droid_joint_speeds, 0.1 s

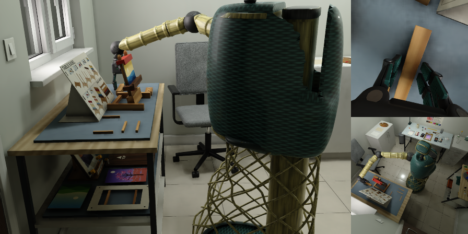R joints 102 42 55 63 -69 -71 81, 922 -468 823, 0 0 -100, 92 40 0, 50. Torso joints 594. Base. Camera -242 1325 1347, 39 -86 -33, -92 -40 -2

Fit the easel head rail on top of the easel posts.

[-0.03, -0.01, -0.01, -0.04, 0.01, 0.02, -0.03, 0.55, 0.000, 0.000, 0.000, 0.00]
